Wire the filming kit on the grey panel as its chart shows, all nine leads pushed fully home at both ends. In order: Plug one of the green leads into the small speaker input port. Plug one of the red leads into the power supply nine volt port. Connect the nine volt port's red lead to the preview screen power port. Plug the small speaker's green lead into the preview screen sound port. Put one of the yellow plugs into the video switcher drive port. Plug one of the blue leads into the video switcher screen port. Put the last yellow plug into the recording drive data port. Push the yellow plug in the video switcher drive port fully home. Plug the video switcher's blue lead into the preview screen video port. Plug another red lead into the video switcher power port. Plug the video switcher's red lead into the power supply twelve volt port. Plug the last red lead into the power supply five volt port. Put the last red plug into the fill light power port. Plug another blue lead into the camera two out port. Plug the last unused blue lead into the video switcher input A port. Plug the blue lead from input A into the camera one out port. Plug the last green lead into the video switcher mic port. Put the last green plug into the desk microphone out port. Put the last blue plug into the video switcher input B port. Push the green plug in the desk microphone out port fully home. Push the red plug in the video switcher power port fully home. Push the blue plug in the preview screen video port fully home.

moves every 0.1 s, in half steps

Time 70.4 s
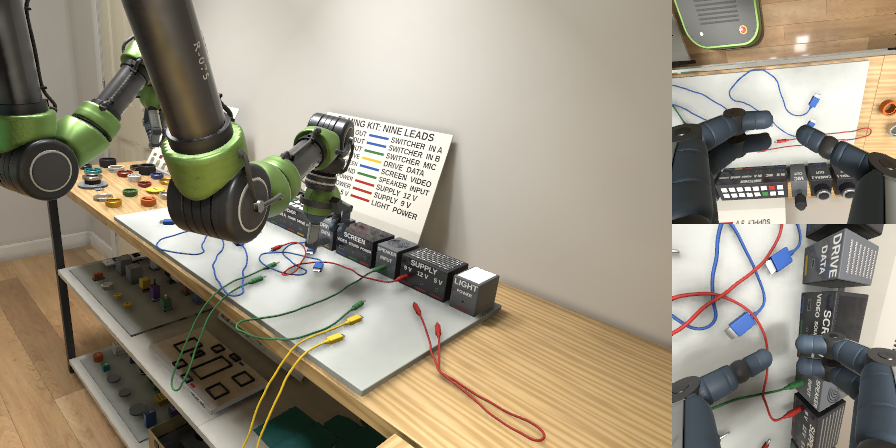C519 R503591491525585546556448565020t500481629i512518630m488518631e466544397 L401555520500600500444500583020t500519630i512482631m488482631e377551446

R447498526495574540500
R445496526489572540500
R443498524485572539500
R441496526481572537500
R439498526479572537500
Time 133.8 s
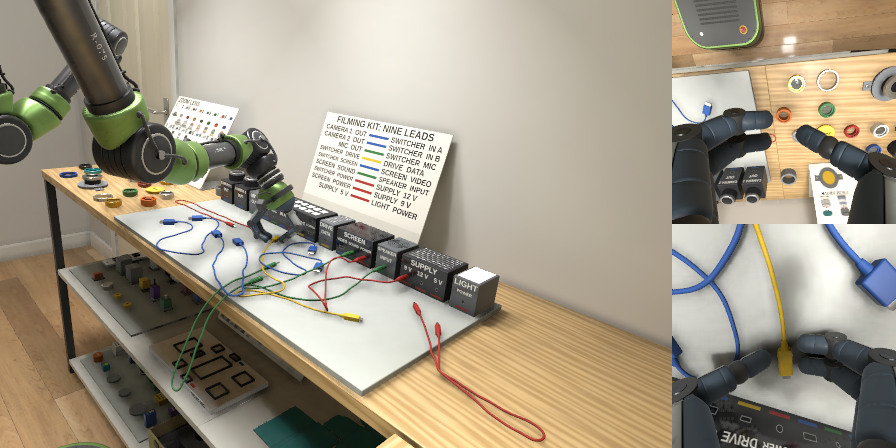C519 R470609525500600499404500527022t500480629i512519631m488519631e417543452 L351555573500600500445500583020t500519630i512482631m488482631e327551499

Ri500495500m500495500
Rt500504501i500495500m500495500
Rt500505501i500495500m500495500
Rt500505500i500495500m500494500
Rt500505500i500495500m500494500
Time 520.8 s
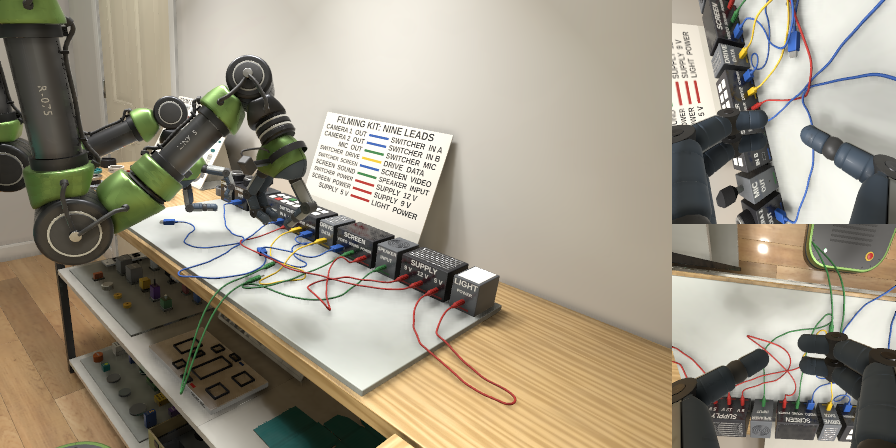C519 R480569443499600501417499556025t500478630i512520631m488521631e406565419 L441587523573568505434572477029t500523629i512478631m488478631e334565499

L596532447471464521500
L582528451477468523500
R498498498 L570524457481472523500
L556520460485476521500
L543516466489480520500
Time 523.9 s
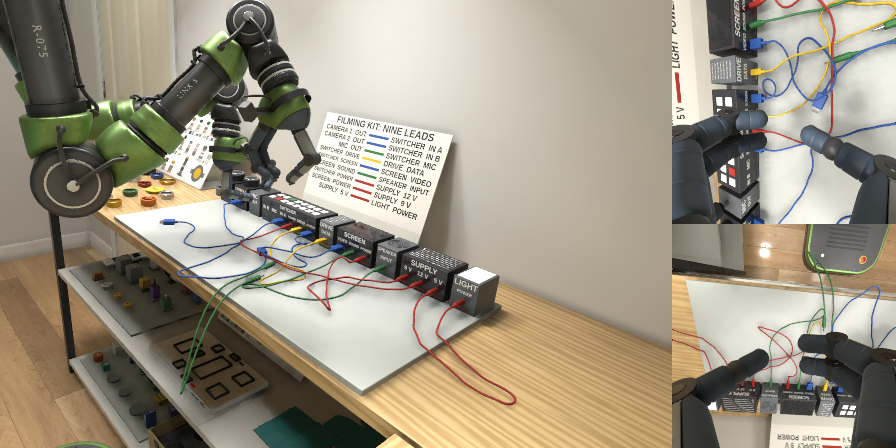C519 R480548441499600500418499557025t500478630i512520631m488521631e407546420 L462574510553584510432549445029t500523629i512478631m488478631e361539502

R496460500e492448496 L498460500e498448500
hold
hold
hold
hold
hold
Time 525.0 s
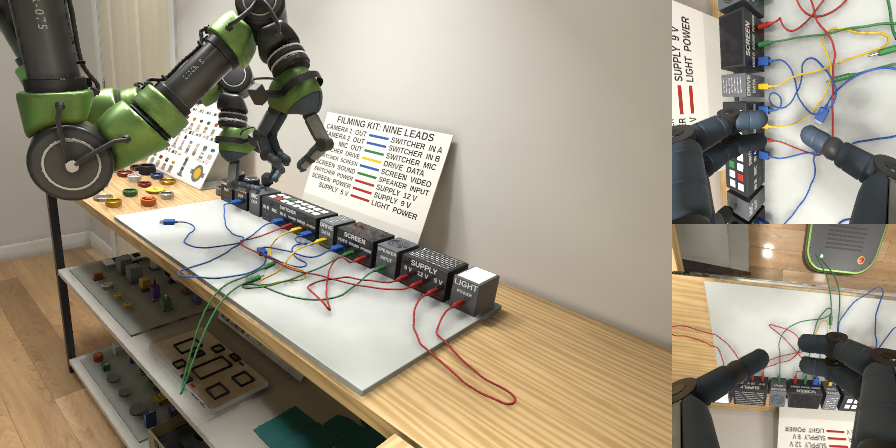C519 R487542434499600499418500557025t500478630i512520631m488521631e413539411 L468569503554584509433549445029t500523629i512478631m488478631e368532493

B499447499
B500451500
B500460500
B500474500
hold
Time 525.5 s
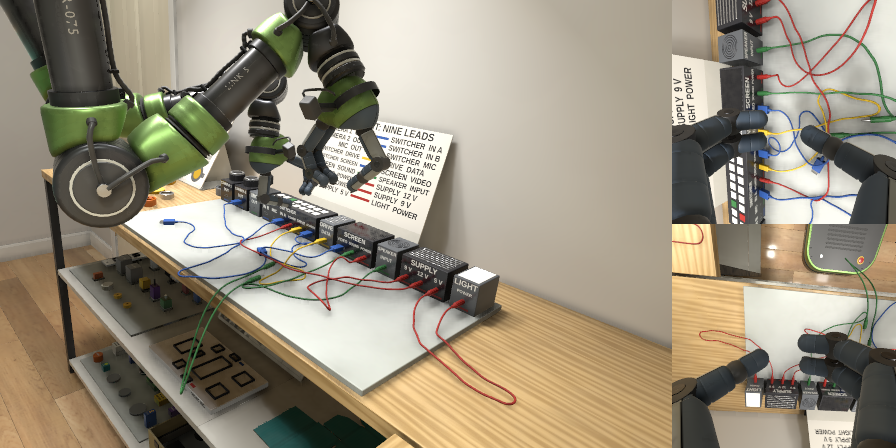C519 R504543416498600500418498558025t500478630i512520631m488521631e429539395 L486570485553584510432549445029t500523629i512478631m488478631e383532477

hold
hold
R496498500
L504498494500500500500
hold
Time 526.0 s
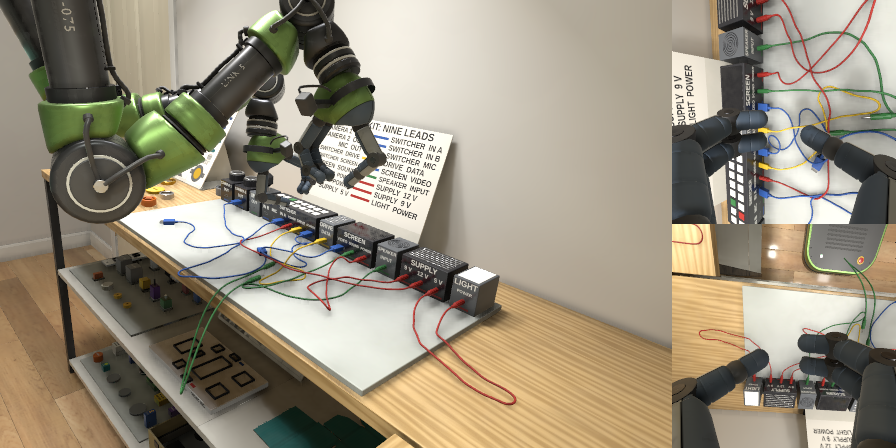C519 R503543417499600500418499558025t500478630i512520631m488521631e429539395 L485569486554584510433549445029t500523629i512478631m488478631e384532477

hold
hold
hold
hold
L488508510500500502500t500498499i500501499m500501499
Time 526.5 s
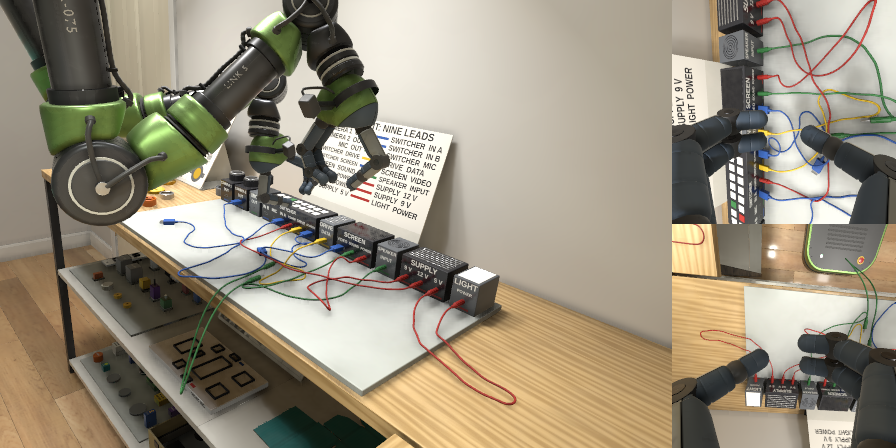C519 R503543416499600500418499558025t500478630i512520631m488521631e429539395 L485569485553584510432549445029t500523629i512478631m488478631e384532477

L479518519502502504500t500496498i500503499m500503499
L467532535504502508500t500499500i500501500m500501500
L456544546506504510500t500497499i500502499m500503499
L446554558506504512500t500501501i500500501m500500501
L437562568507504514500
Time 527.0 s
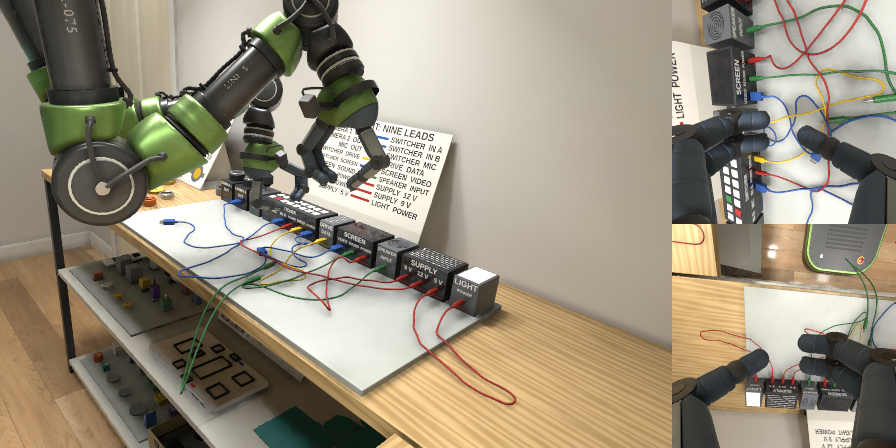C519 R503543416499600500418499558025t500478630i512520631m488521631e429539395 L480576492549586511429547447023t500520628i512480630m488480630e381533478

L433564572507504514500
L433566572507506514500m500499500
L440562566505504514500
L446554558506504512500
L452546550506504510500
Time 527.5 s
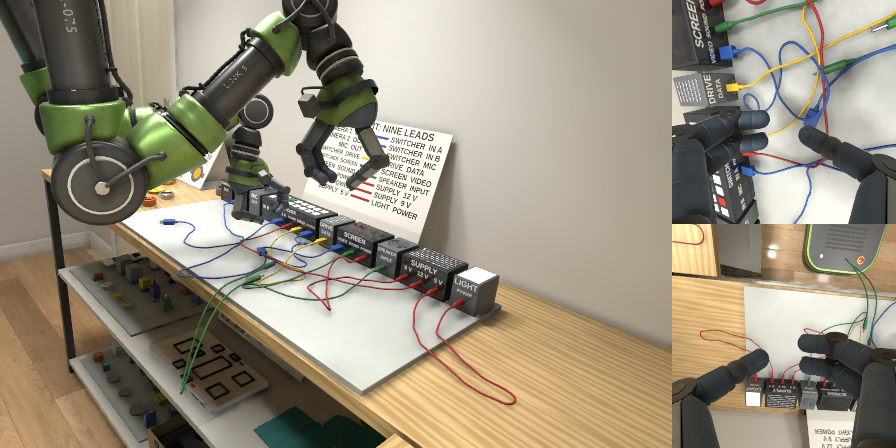C519 R503543416499600500418499558025t500478630i512520631m488521631e429539395 L468588505542590513423542452026t500522629i512479631m488479631e376535481

L458540543506504508500
L467530535504502508500
L475524525
L483514515502500504500
hold
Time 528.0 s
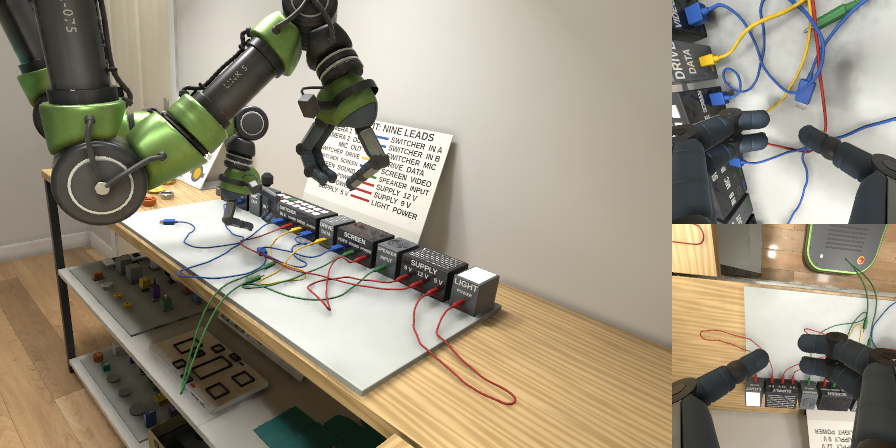C519 R503543416499600500418499558025t500478630i512520631m488521631e429539395 L462595512537592514421539454026t500522629i512479631m488479631e374535482

hold
hold
hold
L498506502500502504500
L498516504500506508500
L498528506500510512500
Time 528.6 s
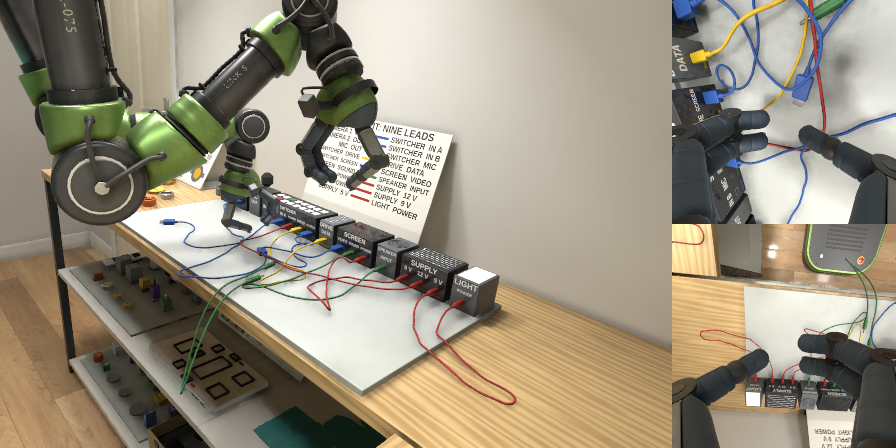C519 R503543416499600500418499558025t500478630i512520631m488521631e429539395 L461596513535593514419537455026t500522629i512479631m488479631e375535482

L496536506497512516500
L496542506495512524500
L498542506493512528500
L500538506491508532500
L500532504489506532500
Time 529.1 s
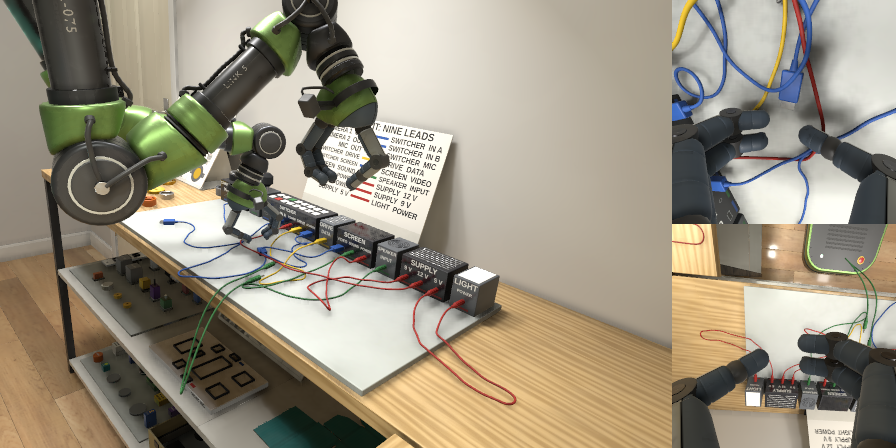C519 R503543416499600500418499558025t500478630i512520631m488521631e429539395 L461605514520598508411521460026t500522629i512479631m488479631e384531486

L500524502489504532500
L500520500489502532500
L500514500491502526500
L500510498493500522500
L502504492
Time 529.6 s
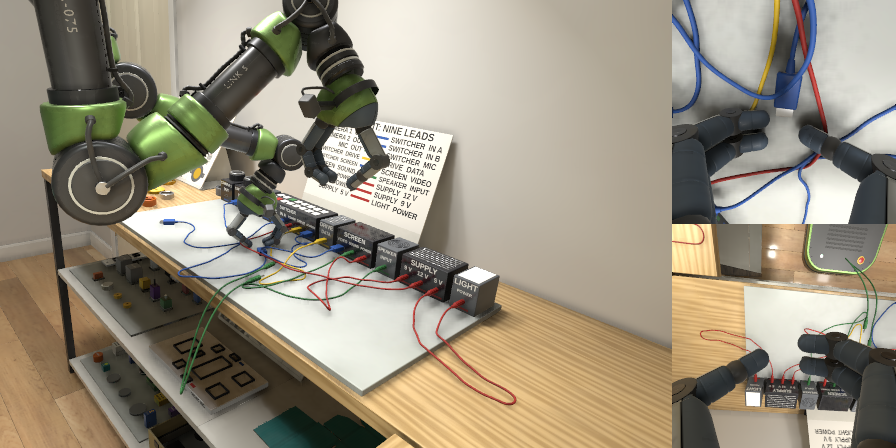C519 R503543416499600500418499558025t500478630i512520631m488521631e429539395 L461609514502600501408502461026t500522629i512479631m488479631e400522491

L505500486
L507498480498500502500
L509498478
L511500472
L513498468
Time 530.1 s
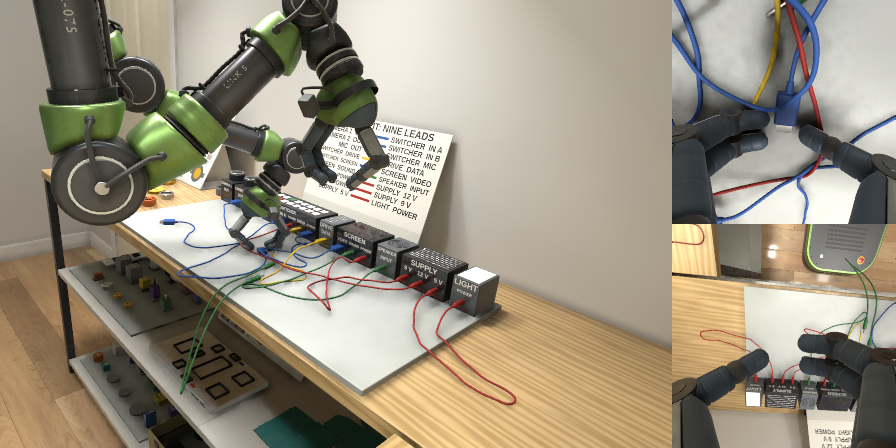C519 R503543416499600500418499558025t500478630i512520631m488521631e429539395 L463609510500600500408500461026t500522629i512479631m488479631e404519491

L513498462
L511498464
L507502472
hold
L500502494
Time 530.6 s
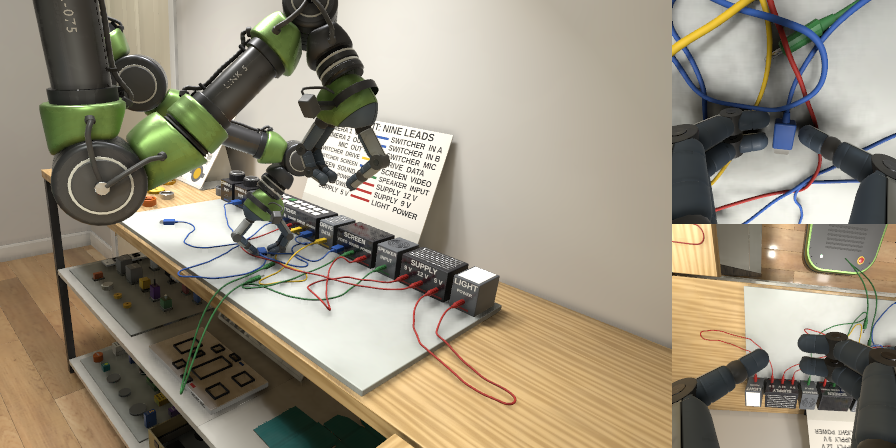C519 R503543416499600500418499558025t500478630i512520631m488521631e429539395 L465609505500600500408500461025t500521629i512479631m488479631e406518489

L498502498i500499500
L498502498t500501501
hold
Li500499500
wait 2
L498504498
L498506498t500502502
hold
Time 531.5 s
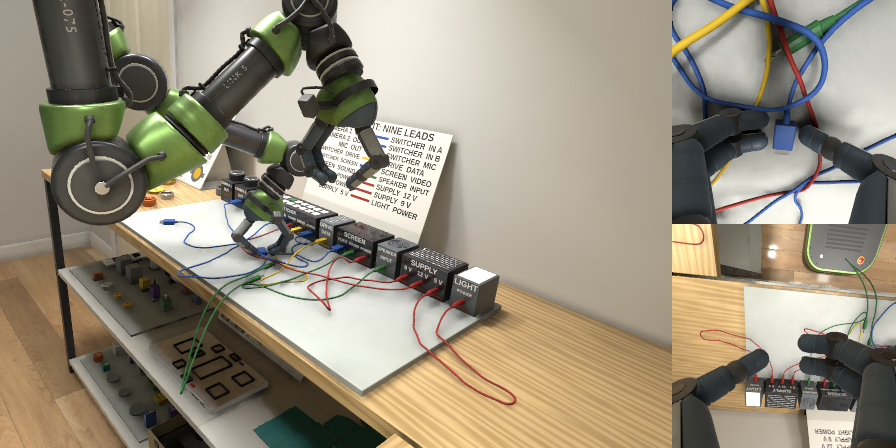C519 R503543416499600500418499558025t500478630i512520631m488521631e429539395 L465609505500600500408500461026t500522629i512479630m488479631e406517489

hold
hold
hold
L498502498
L498498498
hold
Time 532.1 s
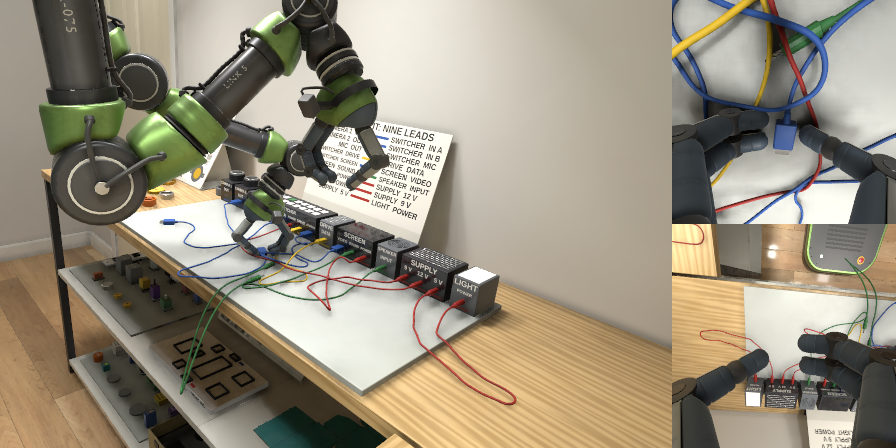C519 R503543416499600500418499558025t500478630i512520631m488521631e429539395 L465609505500600500408500461026t500522630i512479630m488479631e406517489

L496500496t500502502
L496504496
L496508496
hold
Lt500502501
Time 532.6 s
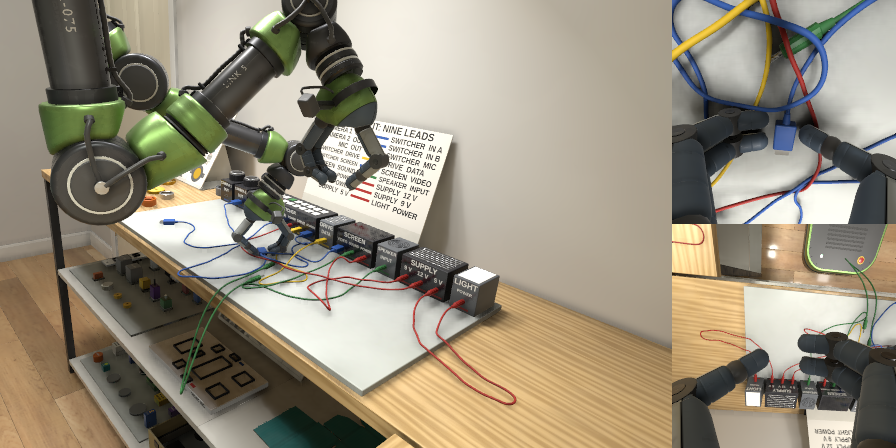C519 R503543416499600500418499558025t500478630i512520631m488521631e429539395 L465609504500600500408500461026t500522630i512479631m488479631e406517489

hold
hold
Li500501500
L496506498
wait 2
Lt500498502i500504501m500504500
Lt500496501i500505500m500505500
Lt500496501i500505500m500505500
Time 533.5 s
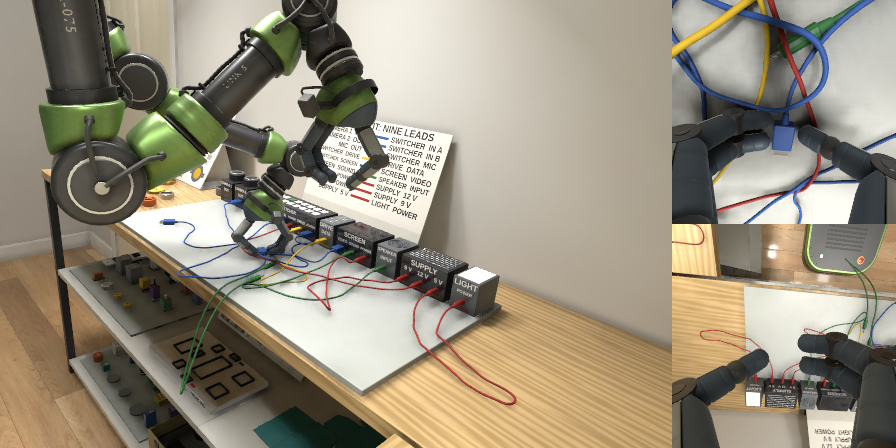C519 R503543416499600500418499558025t500478630i512520631m488521631e429539395 L465609504499600500408499461021t500520629i512482631m488481631e406517489

Lt500495500i500505500m500505500
R500500500 Lt500495500i500505500m500505500
Li500505500m500505500
Lt500497498i500503498m500503498
Lt500489494i500507495m500508495
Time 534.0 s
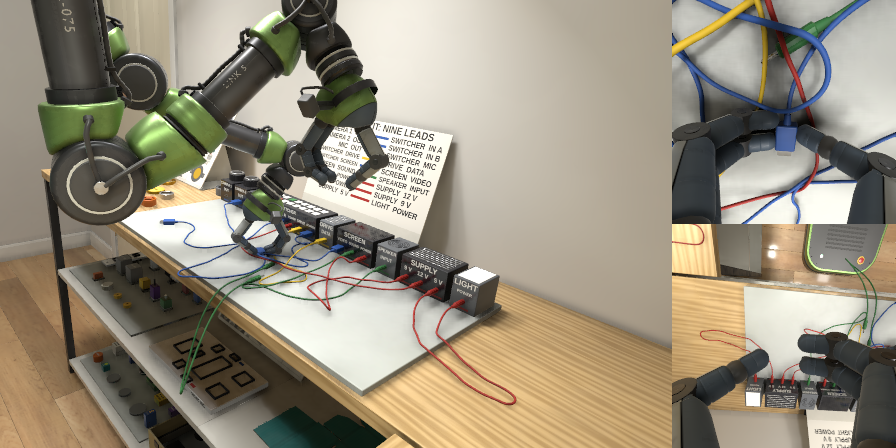C519 R503543416499600500418499558025t500478630i512520631m488521631e429539395 L465609504499600500408499461015t500519629i512487631m488486631e406517489

Lt500483490i500512493m500512493
Lt500482490i500513493m500513493
hold
L500498500502500494500t500484491
L498492500504500488500
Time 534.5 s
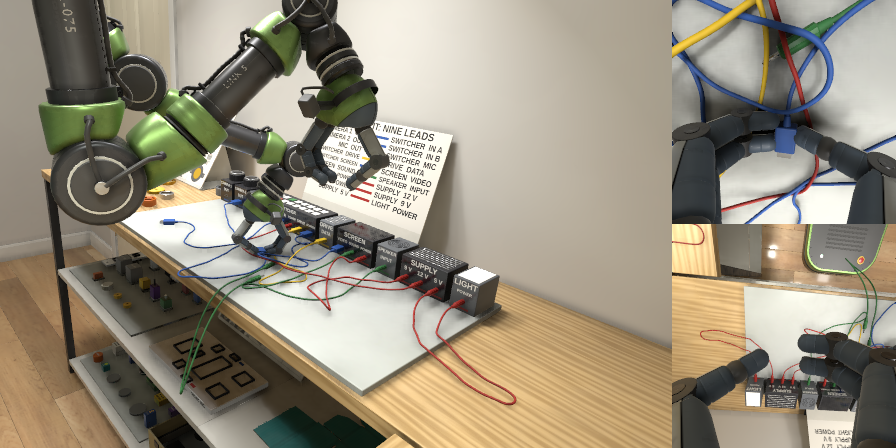C519 R503543416499600500418499558025t500478630i512520631m488521631e429539395 L465609504500600500408500461012t500517627i512487630m488487630e406518489

L498484500507498482500
L496474500507498476500
L492462498509496468500
L490456498511496462500
L490454498511496460500
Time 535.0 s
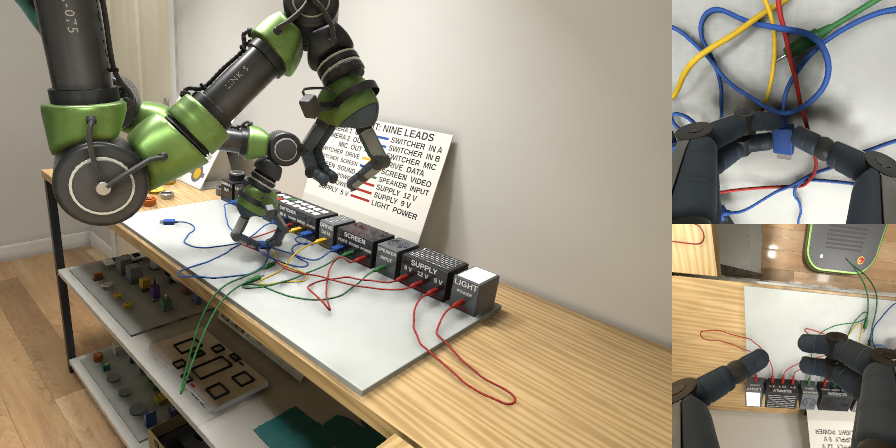C519 R503543416499600500418499558025t500478630i512520631m488521631e429539395 L465605504517598505410517460009t500514626i512490630m488486631e391528484

L492456498511496462500
L494468500509498472500t500488494i500510494m500513492
Lt500491496i500508496m500511494
L498492500
hold
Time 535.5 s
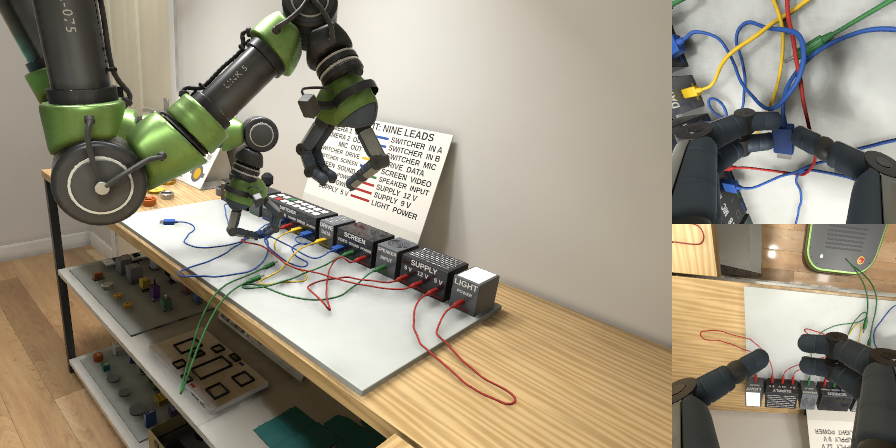C519 R503543416499600500418499558025t500478630i512520631m488521631e429539395 L465599504533594511415535460010t500514627i512490630m488486632e379534481

hold
hold
L484498511500500498500
L471496527500500496500
L454496546502500496500
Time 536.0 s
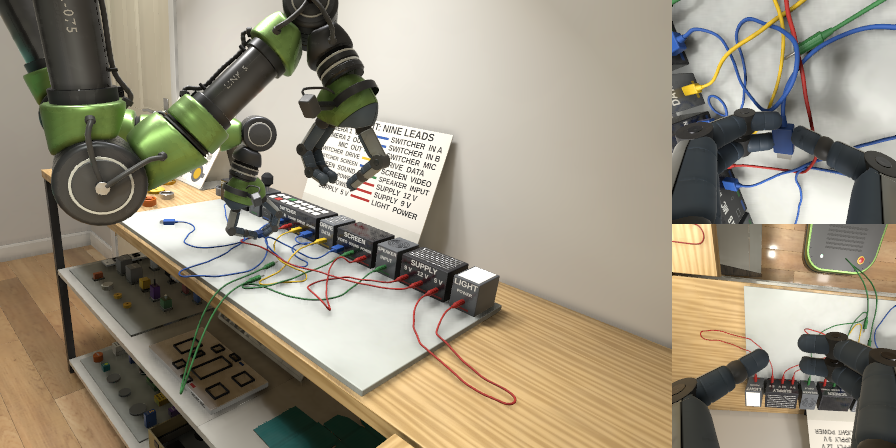C519 R503543416499600500418499558025t500478630i512520631m488521631e429539395 L464599505534593511416535460010t500514627i512490630m488486632e377534481

L442494560504500494500
L427494575508500494500
L419492587512502496500
L410492595516508501500
L408492597518514505500
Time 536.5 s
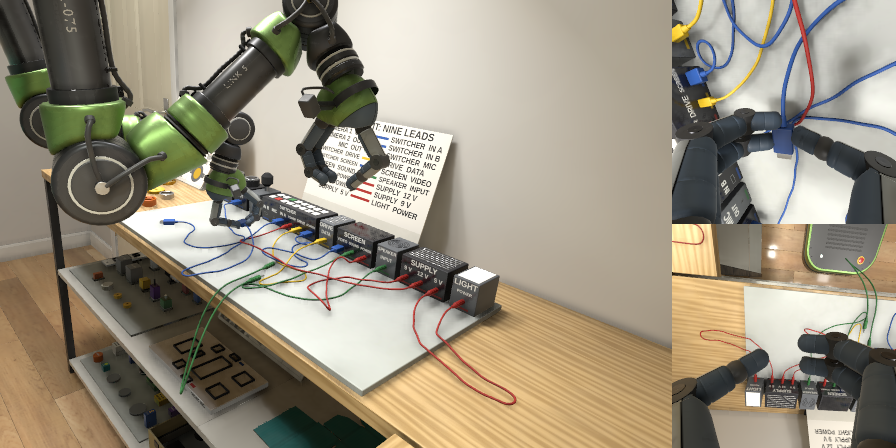C519 R503543416499600500418499558025t500478630i512520631m488521631e429539395 L451597520537592515416540463010t500514627i512490630m488486632e367537481

L412494595518524511500t500489494i500509494m500512493
L419494591517532517500t500487493i500510494m500514492
L423498587515538523500t500486492i500512493m500515491
L427498587511542528500
L427498587507542532500
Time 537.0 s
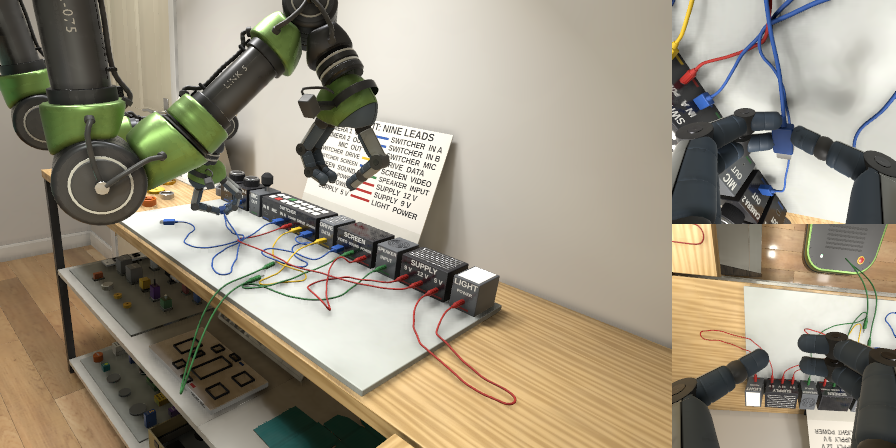C519 R503543416499600500418499558025t500478630i512520631m488521631e429539395 L435597538531593518407534485009t500514626i512490630m488486631e363538482

L427498589501540534500
L425498589495534534500
L425498591491532536500
L427496591487530534500
L433496592485530527500
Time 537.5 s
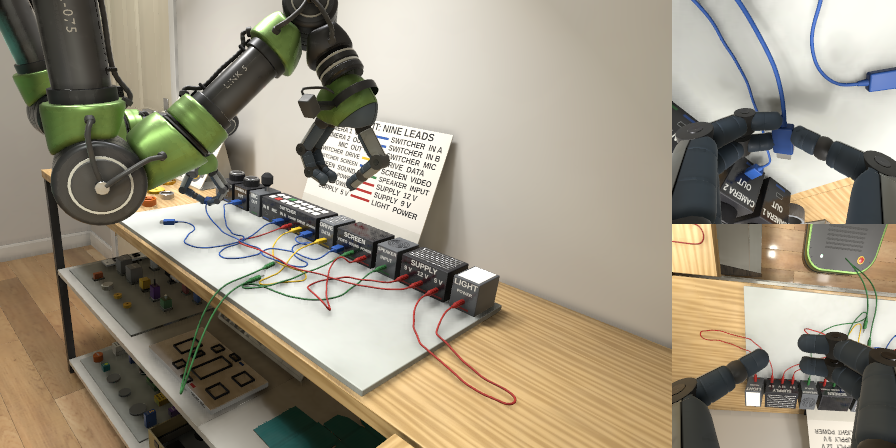C519 R503543416499600500418499558025t500478630i512520631m488521631e429539395 L420597556513599509401512508009t500514626i512490630m488486631e368536490

L447494586487540516500
L459494579492550504500
L471496573494560496500
L478500567496566490500
L482504565494566488500
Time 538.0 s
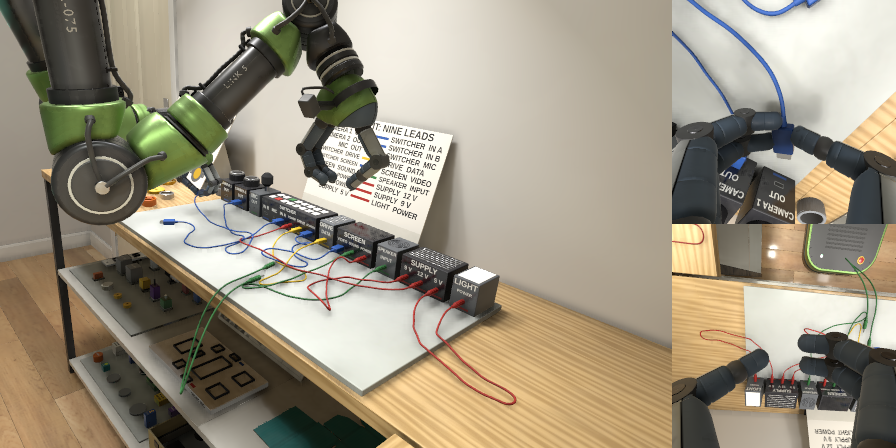C519 R503543417499600500418499558025t500478630i512520631m488521631e429539395 L412597571510600498409510540009t500514626i512490630m488486631e369533498

L484508563495566486500
L486512562494562488500
L488516556494556488500
L492520550496546492500
L500524544498534492500
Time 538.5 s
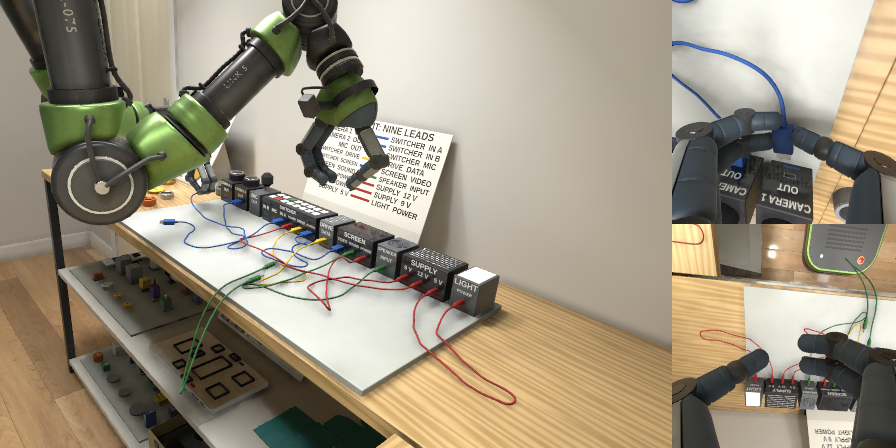C519 R503543417499600500418499558025t500478630i512520631m488521631e429539395 L410599583515598488433519572009t500514626i512490630m488486631e368532504

L509526536500522496500
L515528531500514496500
L519526525
L517522519
L512514510
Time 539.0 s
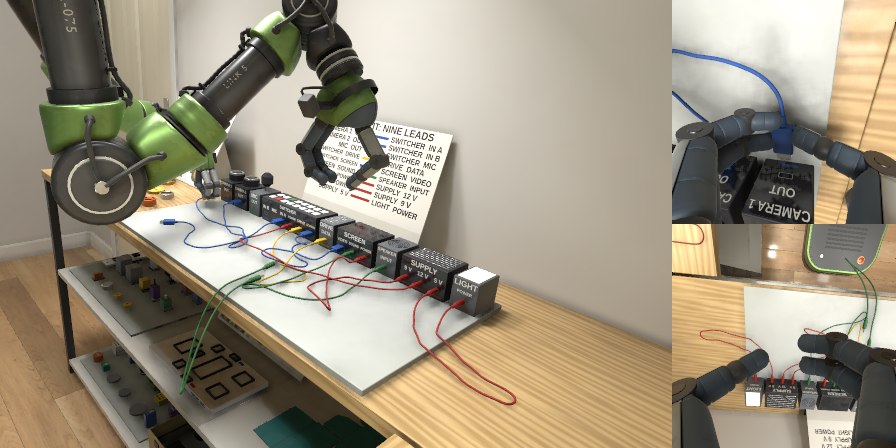C519 R503543417499600500418499558025t500478630i512520631m488521631e429539395 L413605589516598486441521578009t500514626i512490630m488486631e371528511

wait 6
L500498498
hold
L500498498
hold
hold
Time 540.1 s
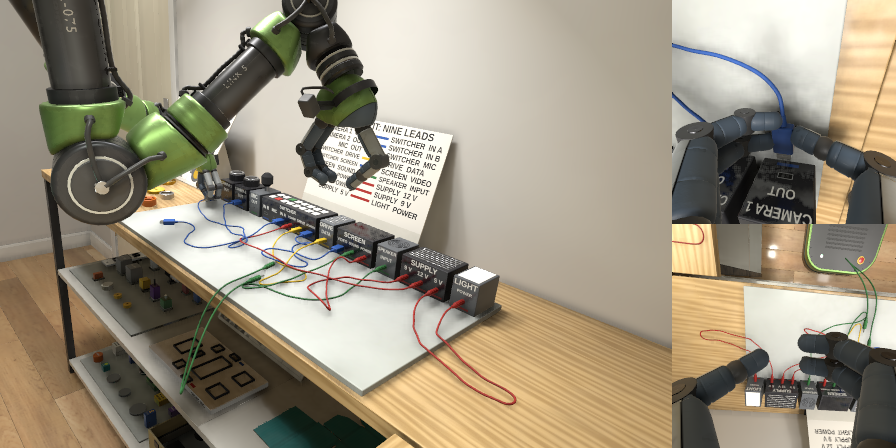C519 R503543417499600500418499558025t500478630i512520631m488521631e429539395 L414606590516598486441521578009t500514626i512490630m488486631e372527511

L506500504500500502500
L512500512500500504500
L517498519
L521496521
L519498519
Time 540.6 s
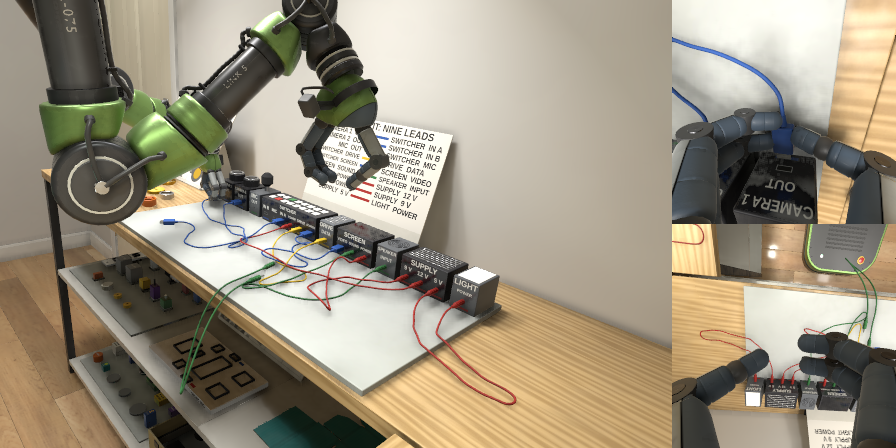C519 R503543417499600500418499558025t500478630i512520631m488521631e429539395 L417606592514598486441520578009t500514626i512490630m488486631e375524515

L515498515
L512498512500500500500
L510496508
L508496508
L508496508
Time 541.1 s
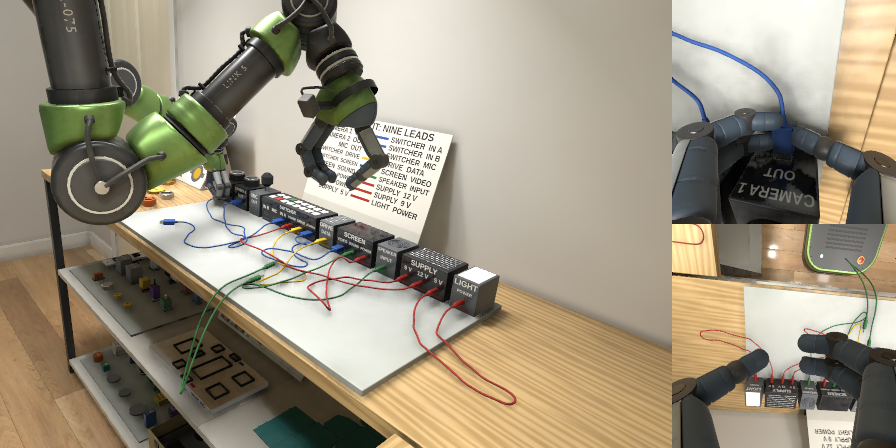C519 R503543417499600500418499558025t500478630i512520631m488521631e429539395 L419606595514598485441520578009t500514626i512490630m488486631e378521519

L510496508
L512494510
L514494513
L515492515
L517492517
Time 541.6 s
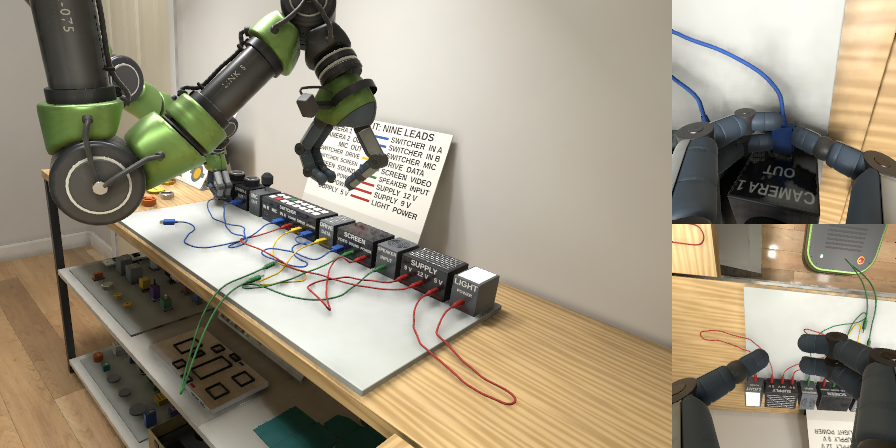C519 R503543416499600500418499558025t500478630i512520631m488521631e429539395 L419606595514598485441520578009t500514626i512490630m488486631e379519521

L517494517
L519494519
L521492521
hold
hold
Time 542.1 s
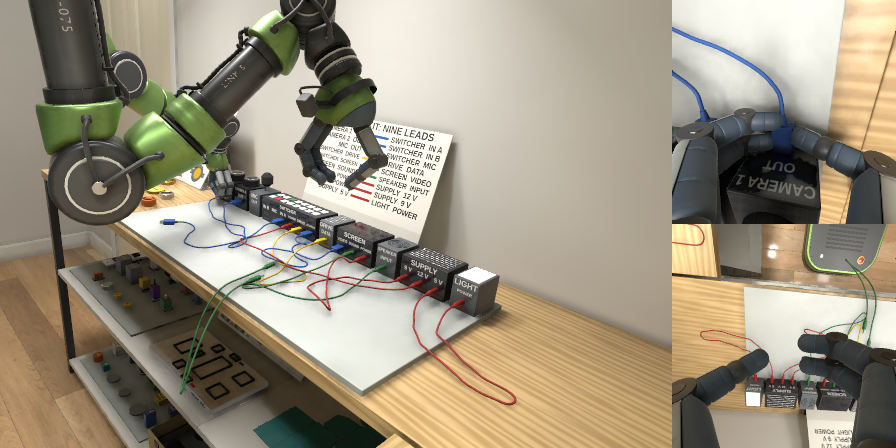C519 R503543416499600500418499558025t500478630i512520631m488521631e429539395 L420606596514598485441520578009t500514626i512490630m488486631e380517523

hold
hold
L510494508
L502496502
L500496498
L498496496
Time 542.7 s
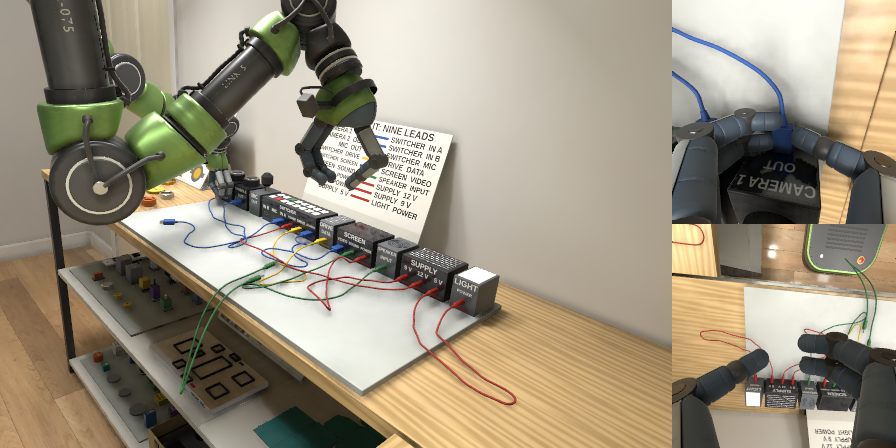C519 R503543416499600500418499558025t500478630i512520631m488521631e429539395 L420606596514598485441520578009t500514627i512490629m488486631e379519522

L498496496
hold
hold
hold
hold
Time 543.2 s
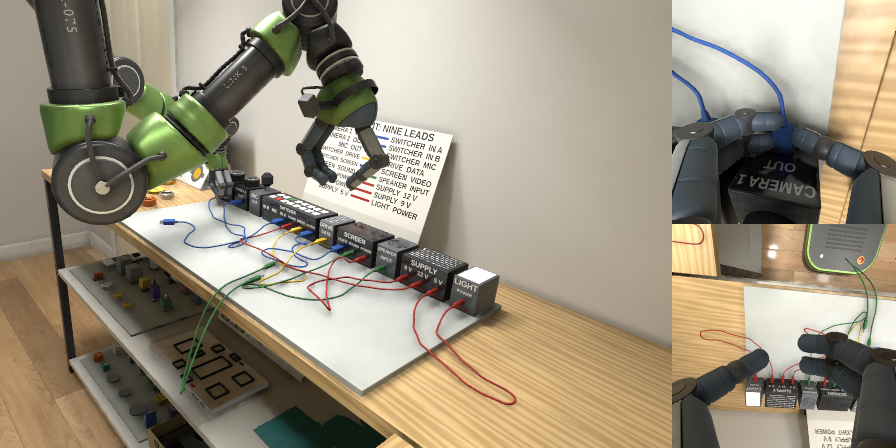C519 R503543417499600500418499558025t500478630i512520631m488521631e429539395 L420606596514598485441520578009t500514627i512490629m488486632e379520521

hold
L500498498t500488493i500509495m500513492
Lt500495497i500501498m500506495
Lt500504502i500492501m500497499
Lt500507503i500490501m500494499
Lt500508503i500489502m500494499
Li500492502
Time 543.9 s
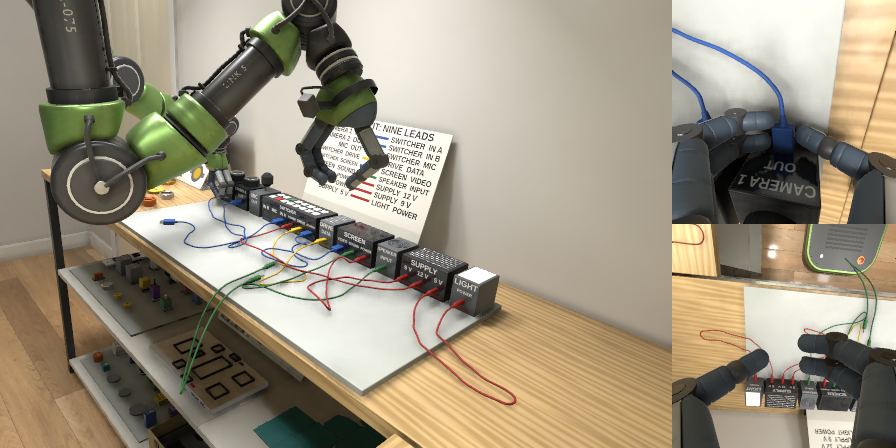C519 R503543416499600500418499558025t500478630i512520631m488521631e429539394 L420606596514598485441520578022t500520629i512481630m488481631e379520521

Lt500502500i500497500m500499500
Li500501500
L498498500i500501500
Li500501500
hold
L498496498t500497500i500503500m500503500
L492482492t500496499i500503499m500503499
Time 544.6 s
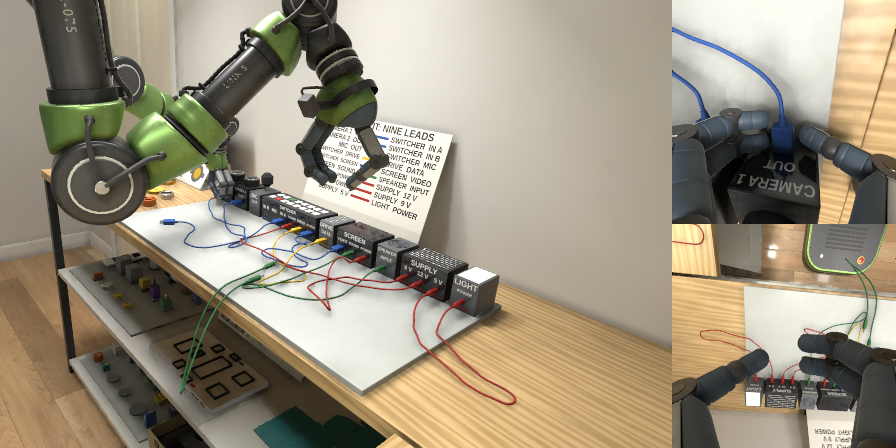C519 R503543417499600500418499558025t500478630i512520631m488521631e429539394 L420606596514598485441520578024t500521629i512480631m488480630e379519521

L485464481t500498500i500502500m500502500
L471448465t500496498i500503499m500503499
L468442447t500500501i500501500m500500501
L485446417500496502500
L514454392498492502500i500499500
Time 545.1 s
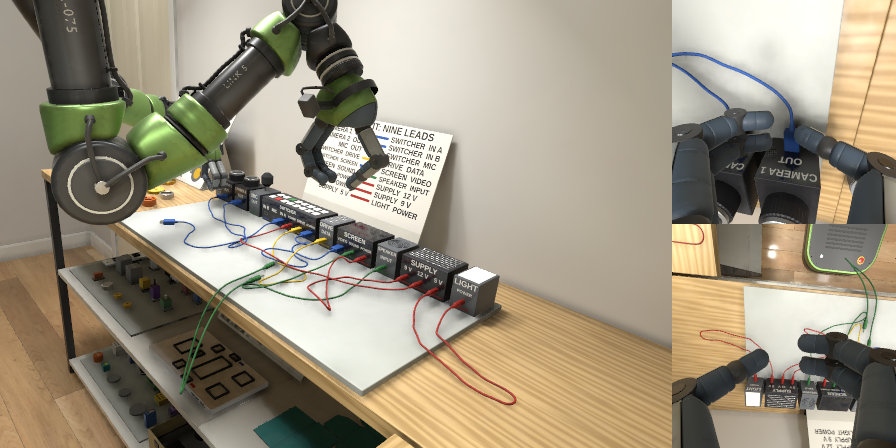C519 R503543417499600500418499558025t500478630i512520631m488521631e429539395 L416597589514598486441520578019t500518629i512483630m488482631e373527511

L545464370500490502500
L565470356500490500500
L576478347502490500500
L580482343502490498500
L580488341502490498500
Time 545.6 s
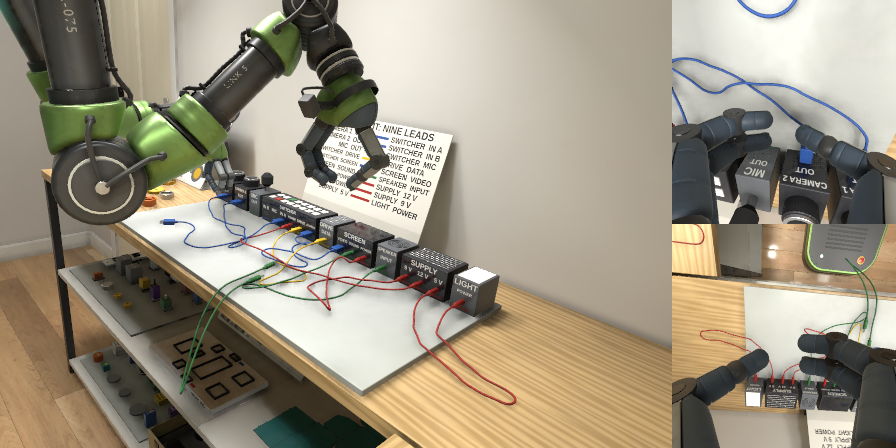C519 R503543417499600500418499558025t500478630i512520631m488521631e429539395 L428591563515598488435518574020t500519630i512482630m488482631e370534494

L578492341502492498500
L578496341502492498500
L578498343502494496500
L580500343502494496500
L584500345504496494500
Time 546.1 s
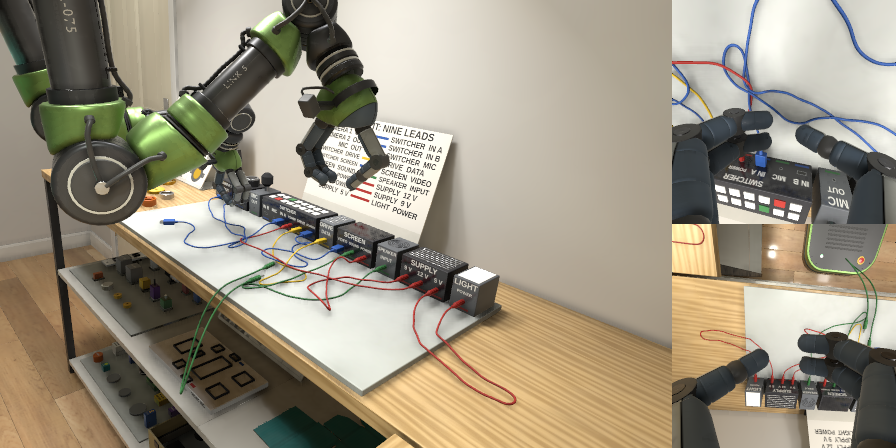C519 R503543416499600500418499558025t500478630i512520631m488521631e429539395 L443591533517598492432517571020t500519630i512482630m488482631e370536483

L586504347504496492500
L586508351504496492500
L579512359502494492500
L573514369502492494500
L560514382500492498500
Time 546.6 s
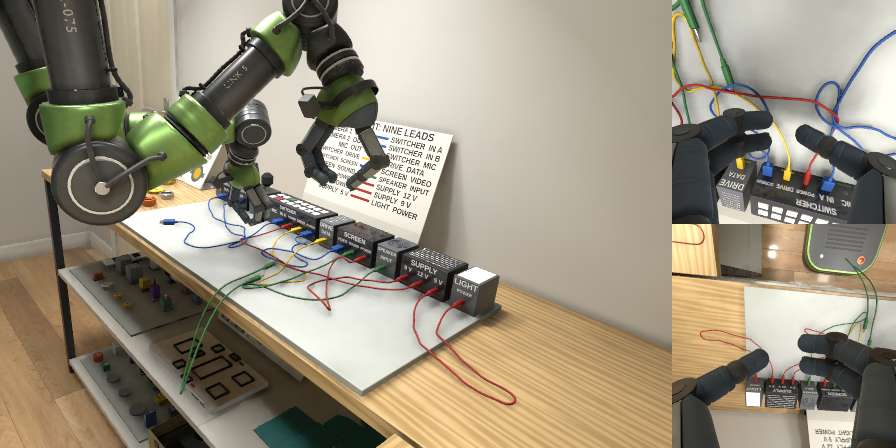C519 R503543416499600500418499558025t500478630i512520631m488521631e429539395 L459592505521598496430518569020t500519630i512482630m488482631e375535477

L552514394500490500500
L539512409500490502500
L531510425500492502500
L520508441502492502500
L514504456
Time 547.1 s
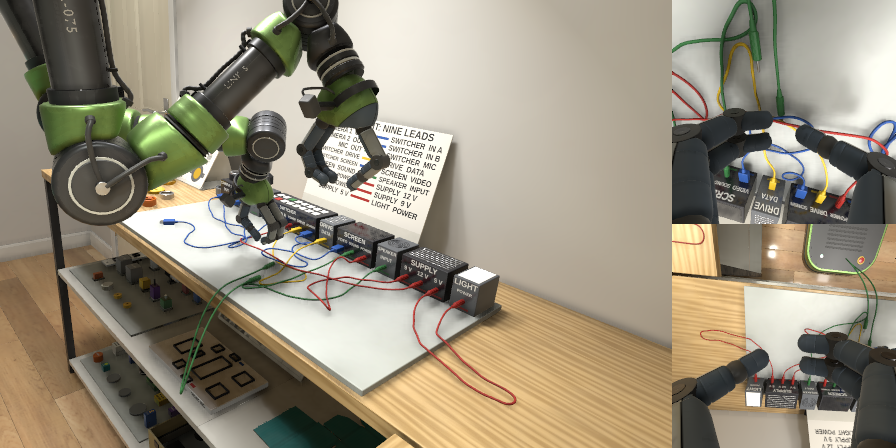C519 R503543416499600500418499558025t500478630i512520631m488521631e429539395 L468595487520598498426516565020t500519630i512482630m488482631e383533473

L505502472
L503500486
hold
hold
hold
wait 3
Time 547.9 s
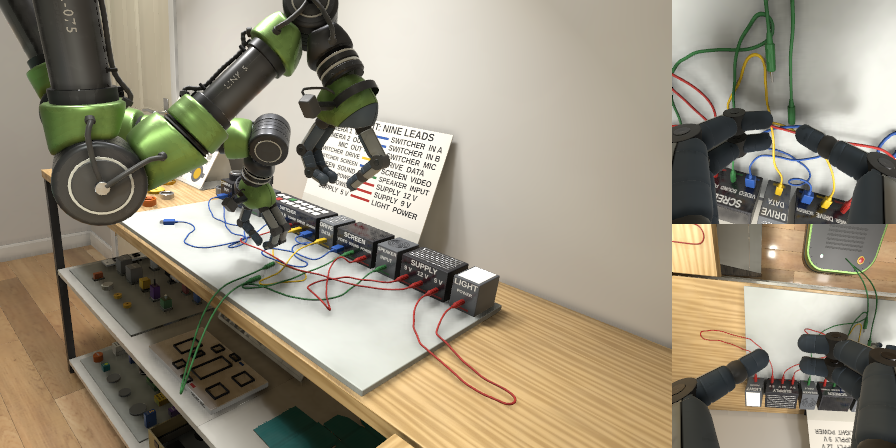C519 R503543416499600500418499558025t500478630i512520631m488521631e429539395 L469595484520598499425516564020t500519630i512482630m488482631e385532472

L496498502
hold
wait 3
L498506500500496504500
L498516500500494510500
L500526500499492516500
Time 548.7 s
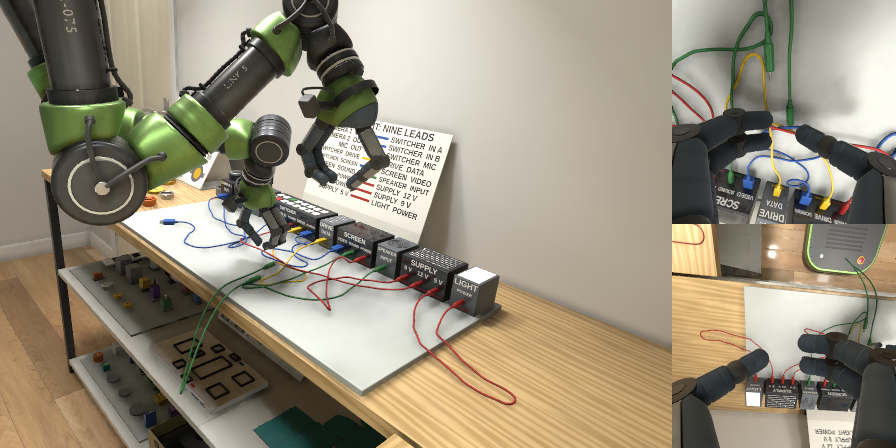C519 R503543416499600500418499558025t500478630i512520631m488521631e429539395 L469596484518598499424515563020t500519630i512482630m488482631e386531472

L500534500499490520500
L500540500499488522500
L500542500499488520500
L500540500499490518500
L498536502499494514500
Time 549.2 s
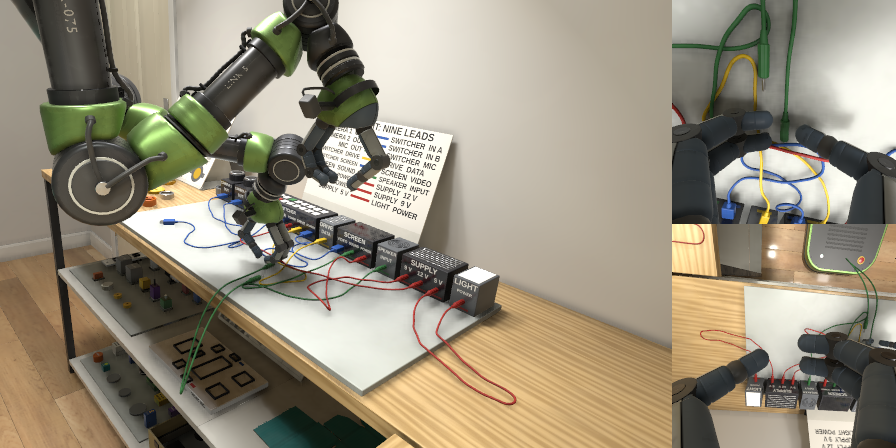C519 R503543416499600500418499558025t500478630i512520631m488521631e429539395 L469604484505600500418504557020t500519630i512482630m488482631e397526472

L496530500500496510500
L496526502500496506500
L502516508
L505510514
L507506514
